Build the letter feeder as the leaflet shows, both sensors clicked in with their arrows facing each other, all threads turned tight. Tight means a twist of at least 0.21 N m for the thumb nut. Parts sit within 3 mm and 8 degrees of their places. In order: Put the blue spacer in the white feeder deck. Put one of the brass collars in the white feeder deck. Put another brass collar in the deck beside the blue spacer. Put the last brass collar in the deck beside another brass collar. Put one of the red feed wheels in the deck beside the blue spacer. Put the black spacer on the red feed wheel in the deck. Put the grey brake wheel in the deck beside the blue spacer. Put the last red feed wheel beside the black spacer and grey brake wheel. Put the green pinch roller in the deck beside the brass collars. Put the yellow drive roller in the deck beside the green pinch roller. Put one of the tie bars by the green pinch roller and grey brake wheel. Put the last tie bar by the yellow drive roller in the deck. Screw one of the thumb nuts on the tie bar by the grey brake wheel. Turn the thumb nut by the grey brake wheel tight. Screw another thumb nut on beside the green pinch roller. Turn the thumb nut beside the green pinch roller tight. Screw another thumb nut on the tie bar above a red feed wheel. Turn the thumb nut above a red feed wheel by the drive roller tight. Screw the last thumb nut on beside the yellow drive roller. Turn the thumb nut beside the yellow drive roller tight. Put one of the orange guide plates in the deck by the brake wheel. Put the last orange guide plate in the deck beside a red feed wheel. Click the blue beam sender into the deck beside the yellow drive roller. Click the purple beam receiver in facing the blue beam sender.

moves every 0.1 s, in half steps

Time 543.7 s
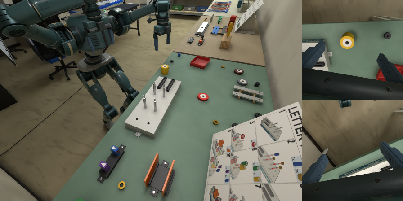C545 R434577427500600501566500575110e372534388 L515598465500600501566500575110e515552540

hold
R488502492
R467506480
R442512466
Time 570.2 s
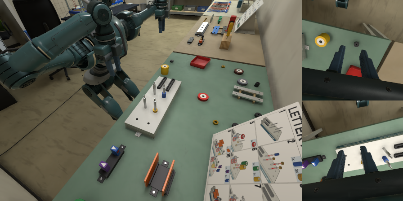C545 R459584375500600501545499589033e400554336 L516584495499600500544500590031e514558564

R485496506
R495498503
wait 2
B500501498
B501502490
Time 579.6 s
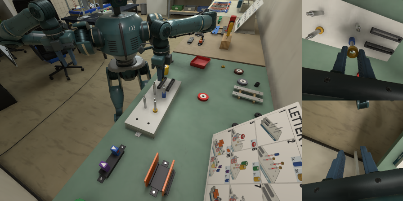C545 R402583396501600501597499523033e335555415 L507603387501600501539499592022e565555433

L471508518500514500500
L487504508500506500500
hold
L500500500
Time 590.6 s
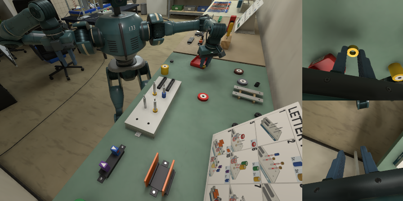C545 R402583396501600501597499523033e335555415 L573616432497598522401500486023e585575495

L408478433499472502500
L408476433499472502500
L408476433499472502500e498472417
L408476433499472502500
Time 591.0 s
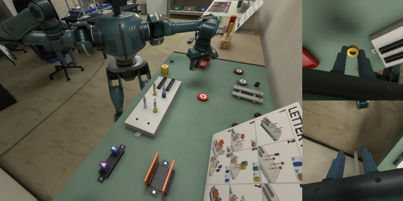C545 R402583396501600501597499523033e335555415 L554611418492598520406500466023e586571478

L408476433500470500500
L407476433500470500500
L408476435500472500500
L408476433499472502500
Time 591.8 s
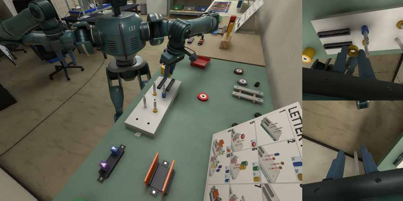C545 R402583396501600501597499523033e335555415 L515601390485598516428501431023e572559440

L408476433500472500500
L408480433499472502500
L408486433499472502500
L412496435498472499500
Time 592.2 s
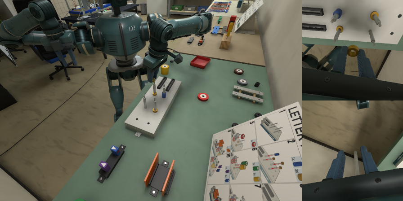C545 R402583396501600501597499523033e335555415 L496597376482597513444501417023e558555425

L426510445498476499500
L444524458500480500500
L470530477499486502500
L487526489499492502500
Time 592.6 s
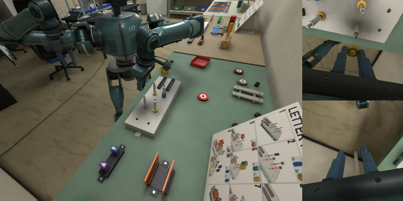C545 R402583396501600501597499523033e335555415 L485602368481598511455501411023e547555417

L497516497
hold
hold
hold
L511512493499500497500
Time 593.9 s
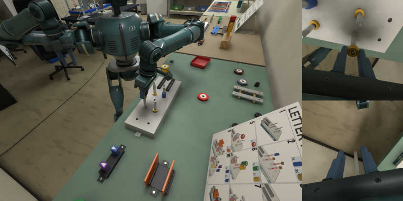C545 R402583396501600501597499523033e335555415 L488612366482598510455501411023e548560417

L500514500
L500510500
L500508500
L500506500
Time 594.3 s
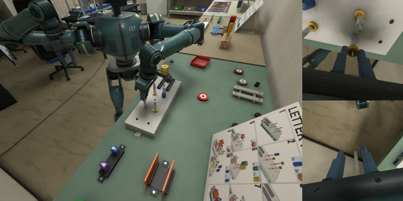C545 R402583396501600501597499523033e335555415 L488614366482598510455501410023e548561416

hold
L500500500
hold
L500502500
L500518500
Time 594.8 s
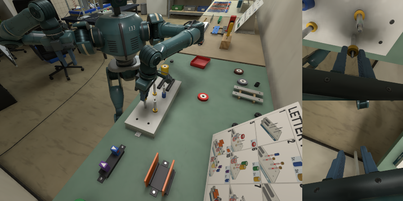C545 R402583396501600501597499523033e335555415 L488615366482598510455501410023e548561416

L501536498
L501546498
L501546498
L501546498
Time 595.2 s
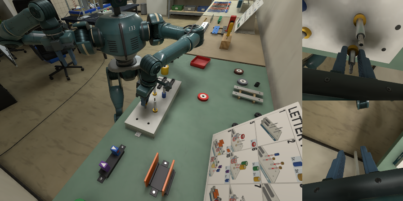C545 R402583396501600501597499523033e335555415 L488625366482598510455501411023e549565416

L501544498
L501530498
L501516498
L501506498
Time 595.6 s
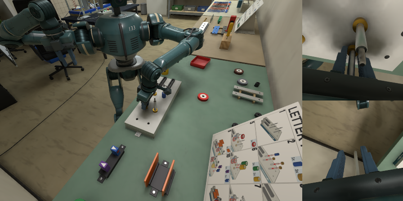C545 R402583396501600501597499523033e335555415 L488630366482598510455501411023e549569415

L501504498
hold
hold
hold
L501500498498498499510
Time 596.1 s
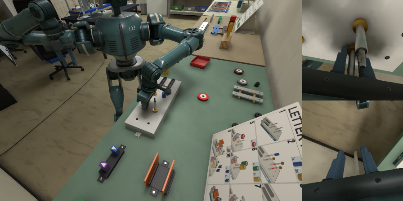C545 R402583396501600501597499523033e335555415 L488630366482598510455501410023e549569415

hold
L500500500500500500500
hold
hold
L500500500
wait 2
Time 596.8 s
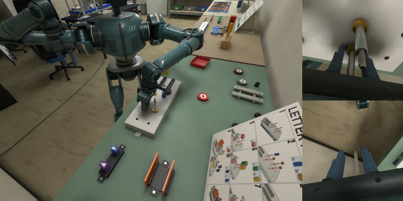C545 R402583396501600501597499523033e335555415 L488631366482598510456501410033e549569416

L500474500500500500540e499482502
L500444500498500499540e499464504
L500412500498500499536
L503398503
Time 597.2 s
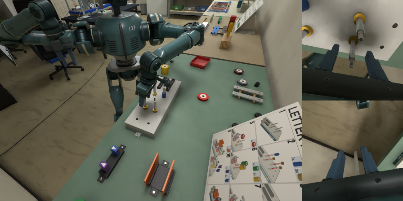C545 R402583396501600501597499523033e335555415 L488617366483598509456500410060e549563416

L515394505
L532414511501500498500
L563456519499500496500
L594498527496500494500
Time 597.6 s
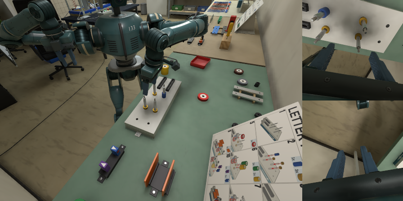C545 R402583396501600501597499523033e335555415 L498603369485598508456501410074e552555421

L610528531496500492500
L607536532498500493500
L606538531498500493500
L606540529496500492500
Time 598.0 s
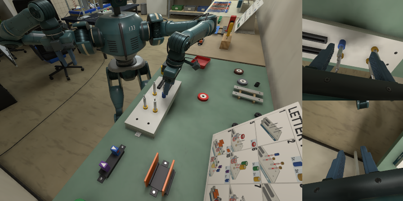C545 R402583396501600501597499523033e334555415 L517609375489599506456500410074e567559433

L608540530496500492500
L604540531496500492500
L604540531498500493500e540516564
L604540531498500493500
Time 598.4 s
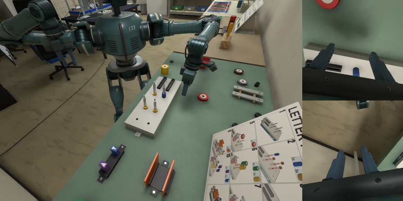C545 R402583396501600501597499523033e334555415 L543619382494600503456500410074e577564447

L606538529496500492500
L604540531497500491500
L587532525498500493500
L567526520497500495500
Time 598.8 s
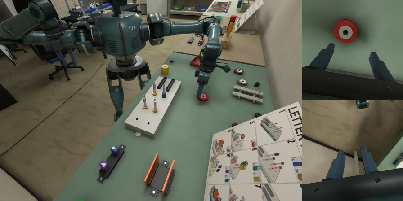C545 R402583396501600501597499523033e334555415 L562626388499600501456500410074e583568459

L550518515497500495500
L535512510
L516506503
hold
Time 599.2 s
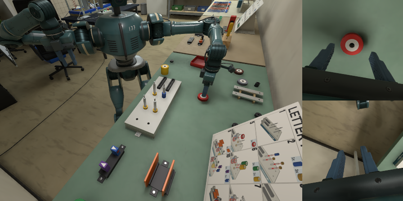C545 R402583396501600501597499523033e334555415 L568629390500600500456500410074e584570463

L500500500
hold
L500502500
L497518501
L497538503
L499550502
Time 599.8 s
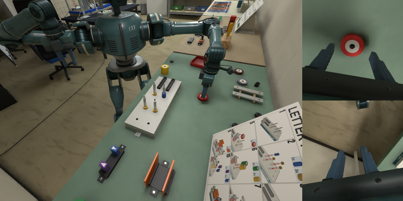C545 R402583396501600501597499523033e334555415 L568633390501600500456500410074e584571463

L500550500
L500534500
L500518500
L500506500
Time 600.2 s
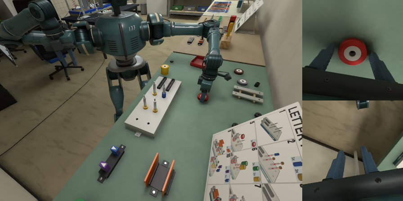C545 R402583396501600501597499523033e334555415 L568640390500600500456500410074e584573463

L500504500
hold
hold
hold
L500500500500500500460
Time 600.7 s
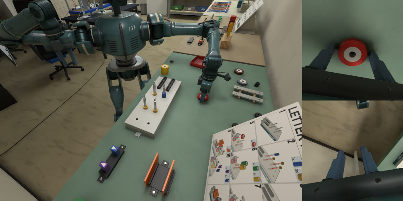C545 R402583396501600501597499523033e334555415 L568641390501600500456500410074e584573463

L500500500500500500460
L500500500500500500460
L500500500500500500460
L500500500500500500490
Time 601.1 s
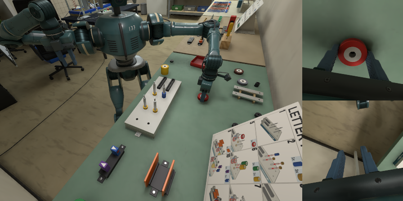C545 R402583396501600501597499523033e334555415 L568641390501600500456500410057e584573463

L500500500500500500490
L500500500500500500490
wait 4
L500474500e499484502
L500444500503500499500
L496412501
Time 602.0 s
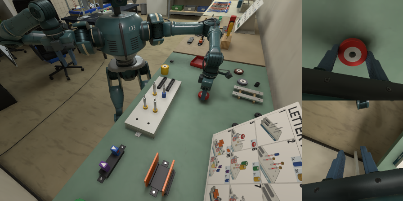C545 R402583396501600501597499523033e335555415 L568635390501600500456501410056e584570463

L489396501
L474390502
L457398502
L434412503500500500500
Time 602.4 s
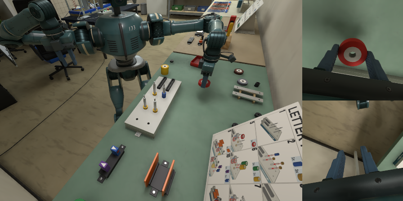C545 R402583396501600501597499523033e335555415 L563613391501600501456501410056e583565462

L414432505
L397456505e484470467
L389476505e479466461
L384492505e475474454
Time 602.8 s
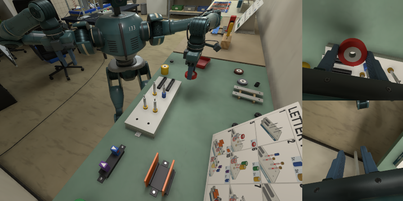C545 R402583396501600501597499523033e335555415 L543603391502600501456501410056e580558455

L384500505e473480449
L384506505
L384506505
L384506505
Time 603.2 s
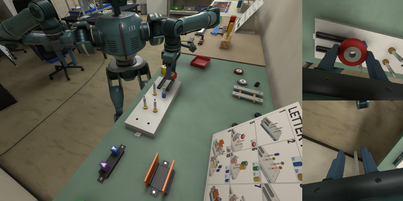C545 R402583396501600501597499523033e335555415 L521603392502600501456501410056e573554443

L387504504
L405504506
L425504504
L446502503e467486472
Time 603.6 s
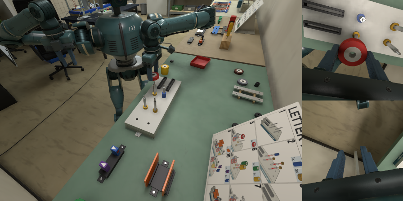C545 R402583396501600501597499523033e335555415 L498604394502600501456501410056e562551431

L466500501
L483500501
hold
hold
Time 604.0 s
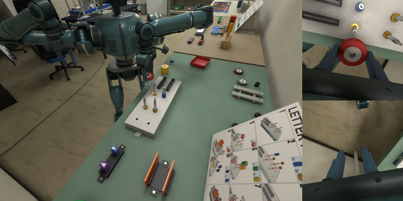C545 R402583396501600501597499523033e335555415 L493604394501600501456501410056e559549429

hold
L517502493499500502500
L532506487
L537510485
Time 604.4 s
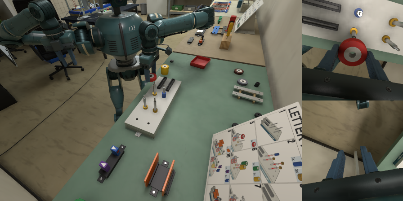C545 R402583396501600501597499523033e334555415 L497605392500600500456500410056e561551430

L530510487
L518512491
L508514496
L501518498
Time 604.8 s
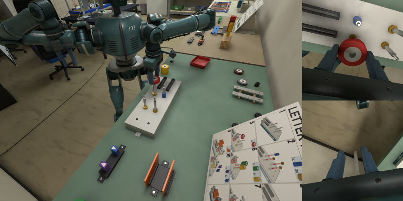C545 R402583396501600501597499523033e335555415 L501608391500600501456501410056e563553432

L500518500
L500520500
L500520500
L500518500
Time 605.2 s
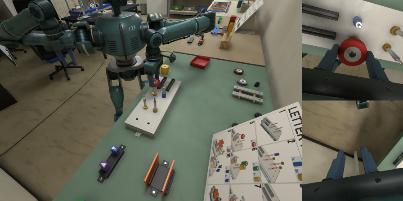C545 R402583396501600501597499523033e335555415 L501612391500600501456501410056e564555431

L500514500
L500510500
L500508500
L500506500
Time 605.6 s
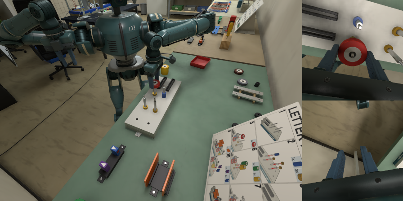C545 R402583396501600501597499523033e335555415 L501614391500600501456501410056e564556431

hold
hold
L500516500
L498532499
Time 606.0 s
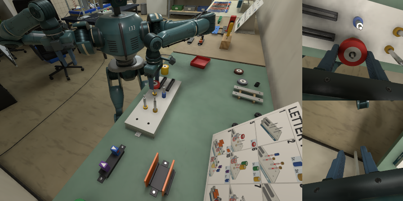C545 R402583396501600501597499523033e335555415 L501617391500600501456501410056e564556431

L500540500
L500538500
L501538498
L501536498
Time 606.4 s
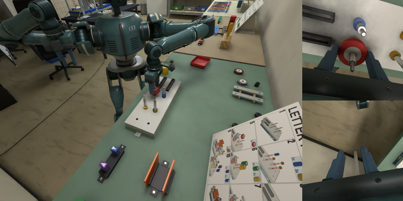C545 R402583396501600501597499523033e335555415 L501625391500600501456501410056e564560430

L501526498
L500514500
L500508500
hold
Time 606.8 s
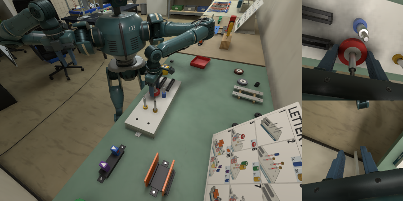C545 R402583396501600501597499523033e335555415 L501628391500600500456500410056e564562429

L501502498
hold
hold
L500500500
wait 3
L500500500500500500511
hold
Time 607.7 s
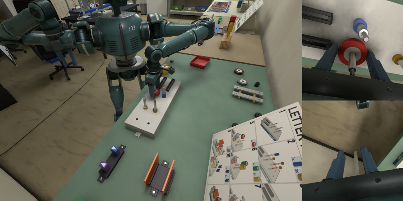C545 R402583396501600501597499523033e335555415 L501628391500600500456500410065e564562429

hold
hold
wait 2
L500476500
L500448500
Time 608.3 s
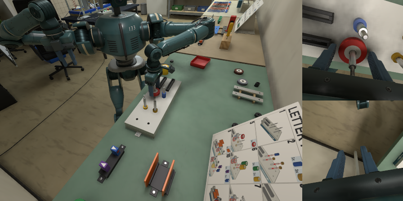C545 R402583396501600501597499523033e335555415 L500625391500600500456500410067e564562429

L500418500
L504402501
L520402503500510500500
L540418507499524502500
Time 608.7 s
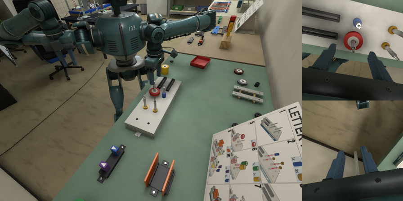C545 R402583396501600501597499523033e335555415 L503605391500600500452500412067e565554432

L572454512501540503500
L599488514503548503500
L609510516504552501500
L611516516504554501500e546526570
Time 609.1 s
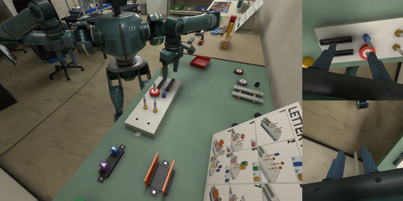C545 R402583396501600501597499523033e335555415 L523603394498600502425500434067e575558445

L608518517504554501500
L609520516504554501500
L611522516504554501500
L611520516504554499500
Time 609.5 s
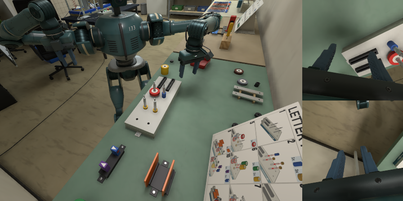C545 R402583396501600501597499523033e334555415 L543606397497600505407499463067e582563459

L610520518504554499500
L609520516504554499500
L609520516504554499500
L609520516503556497500
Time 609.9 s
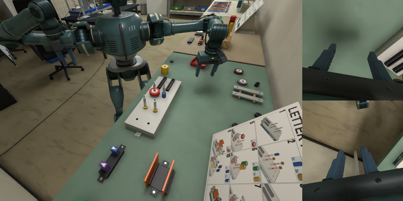C545 R402583396501600501597499523033e334555415 L569611401500600510400499506067e585568468

L611520516503556497500
L611520516503554497500e504504527
L611520516505554497500
L611520514503554497500
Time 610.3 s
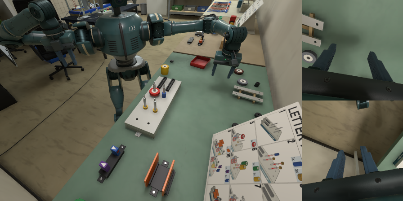C545 R402583396501600501597499523033e335555415 L593615405505599512410499544067e586570473

L609520514503554497500
L609520514503554497500
L612520512504554495500
L610520512502554494500
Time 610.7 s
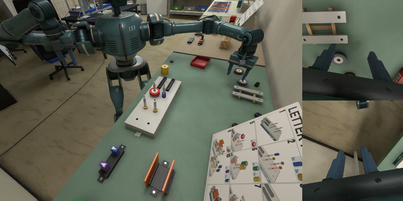C545 R402583396501600501597499523033e335555415 L616620408511599511433499575067e586571474

L610520512502556494500
L610520512502554494500
L611520510500554494500
L609520509500554494500
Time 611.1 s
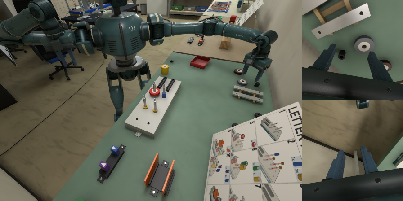C545 R402583396501600501597499523033e335555415 L639624411517598507467499594067e585572469

L593516506500546494500
L575512502499538496500
L552508501499526496500
L534506499499518497500
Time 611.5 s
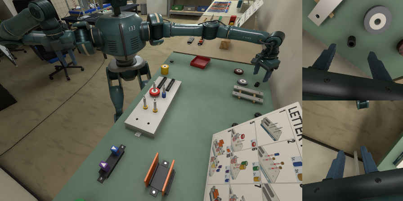C545 R402583396501600501597499523033e335555415 L653627413520598502490500599067e583573459

L518504498499510497500
hold
L501500498
hold
hold
